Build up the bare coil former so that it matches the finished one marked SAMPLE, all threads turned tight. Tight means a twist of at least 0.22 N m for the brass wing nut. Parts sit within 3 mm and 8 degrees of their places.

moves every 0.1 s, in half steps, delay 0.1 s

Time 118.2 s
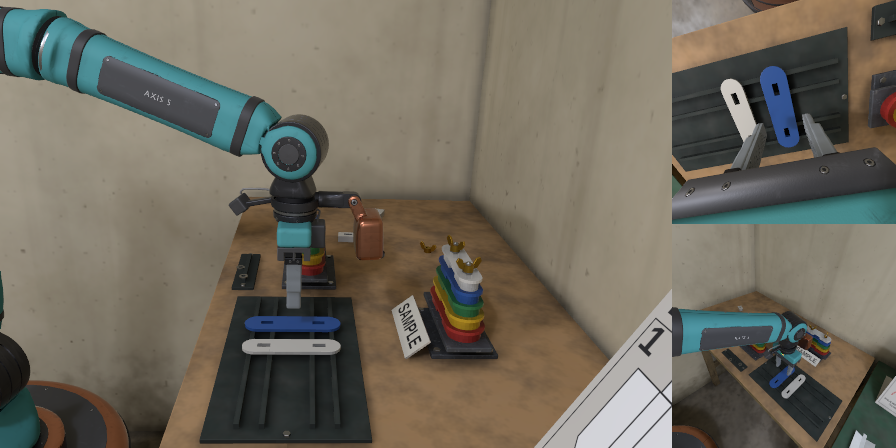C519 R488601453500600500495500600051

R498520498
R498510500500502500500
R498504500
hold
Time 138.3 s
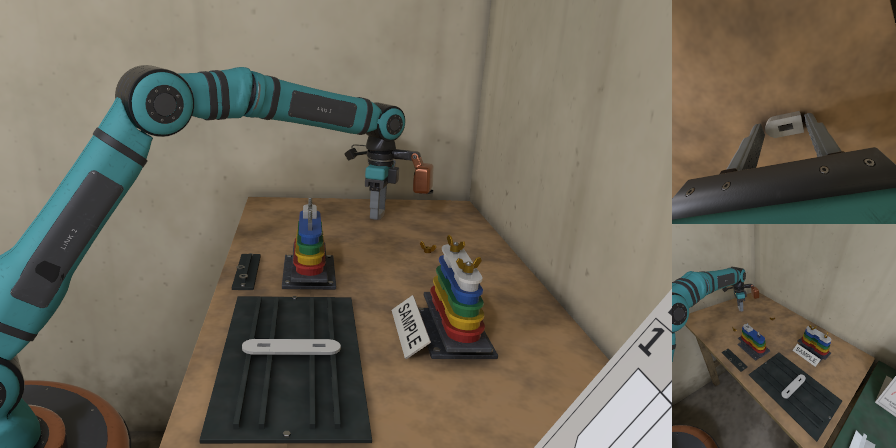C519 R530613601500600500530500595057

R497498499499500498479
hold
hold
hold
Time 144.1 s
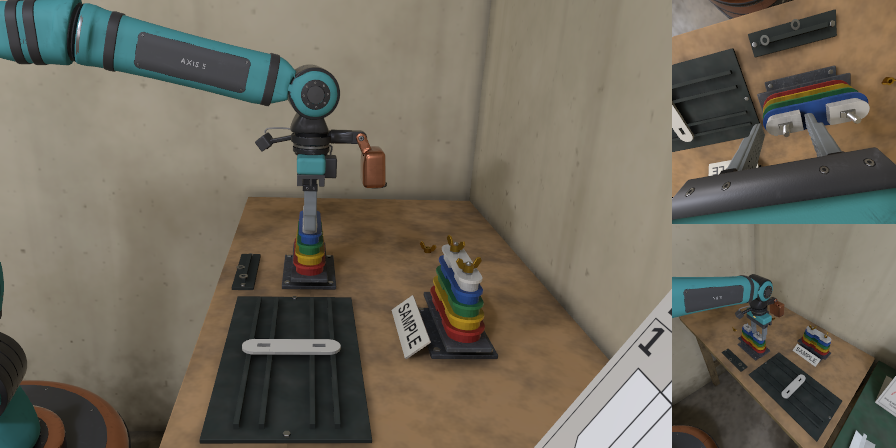C519 R492584501500600500495500600057

R495446438
R493470403
R492494379500500500487
R491512365
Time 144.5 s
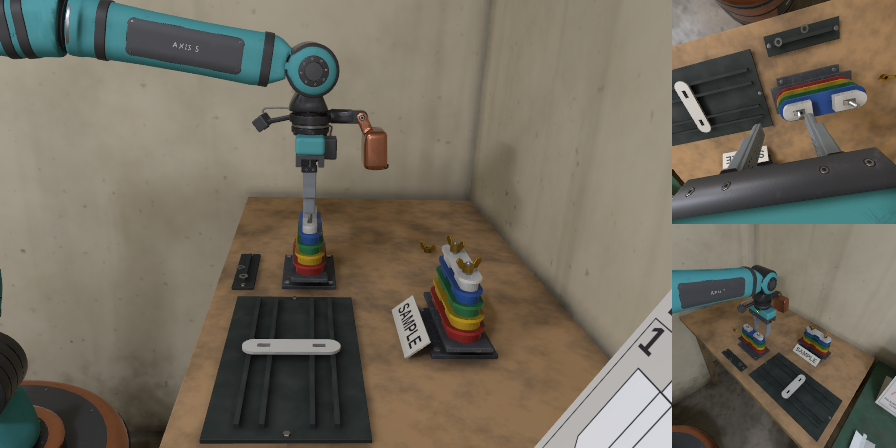C519 R491575490500600500495500600057

R491526361
R491538361
R491546363
R491552365
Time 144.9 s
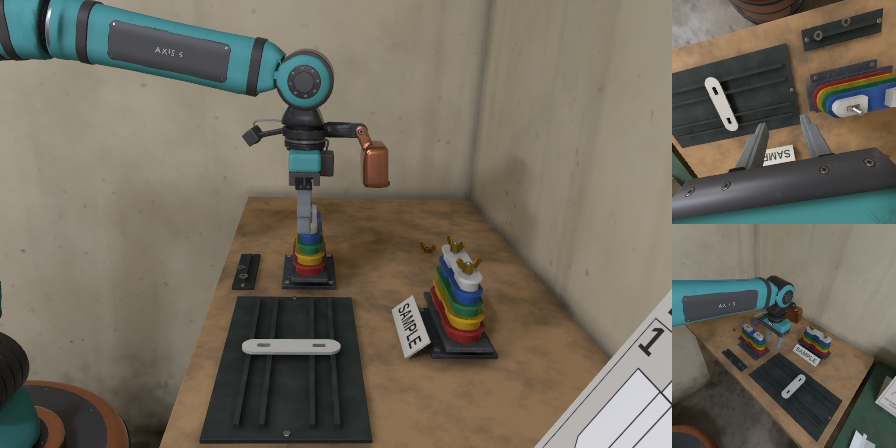C519 R490578472500600501495499600044

R491558367
R491566371
R490572379
R493576402
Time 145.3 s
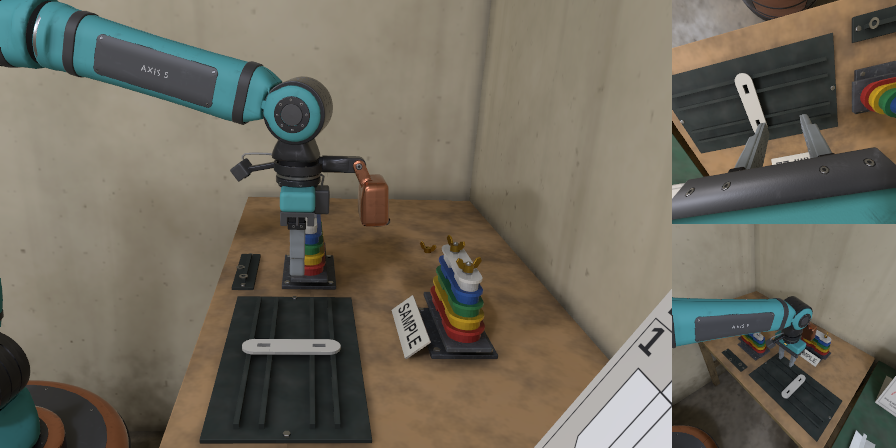C519 R489587451500600501495499600044

R494578428
R496568456
R497554478
R498534492
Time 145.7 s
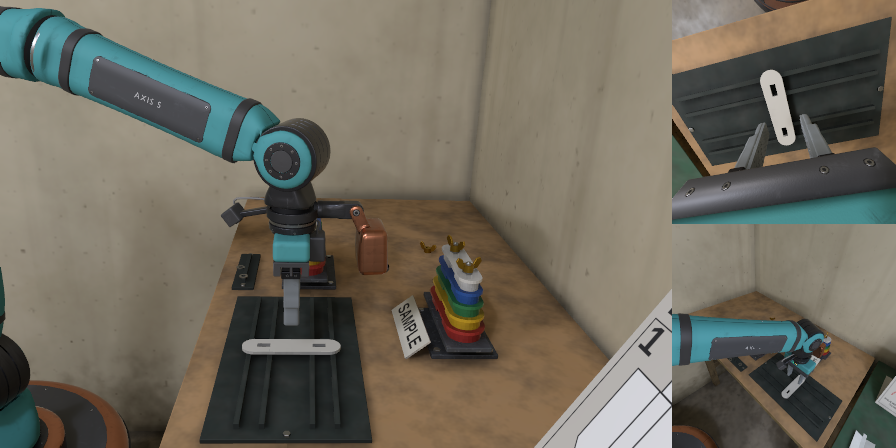C519 R489600437500600500495500600044

R498520500
R498510500
hold
hold
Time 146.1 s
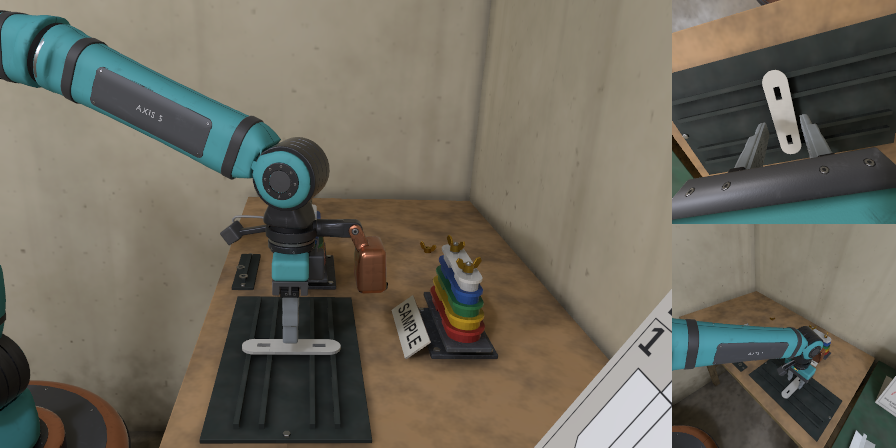C519 R489604436500600500495500600044

hold
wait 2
R500498504
hold
hold
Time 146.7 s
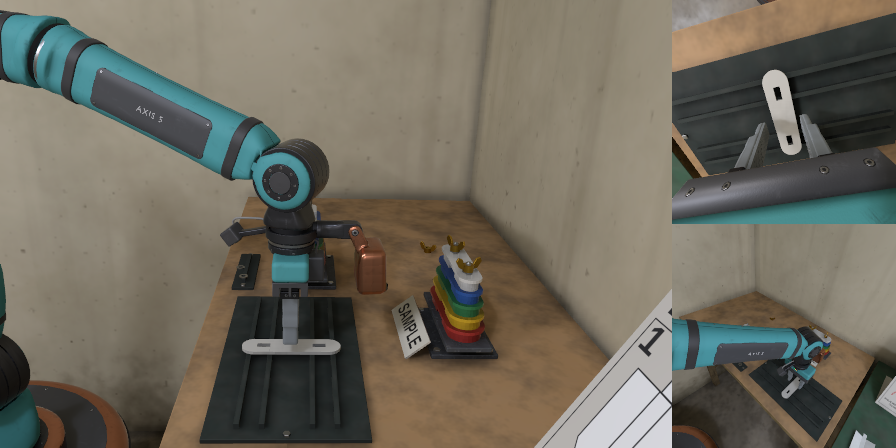C519 R489604436500600500495500600044

R498498502
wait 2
R498506500
R500514500
R500522500
